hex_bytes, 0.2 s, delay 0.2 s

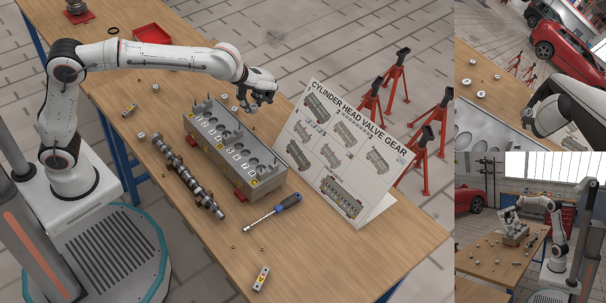R 83 983 1050, 1 100 1, 81 -1 59, 12, tips 22 44 176, 21 91 177, 9 64 89, -14 61 79, -31 60 72. Base. Camera 1178, 0 76 65, 100 0 0

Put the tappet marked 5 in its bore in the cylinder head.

71363F873800800800FFF7FB80D7F4800800800800800800800800800800800800800800800
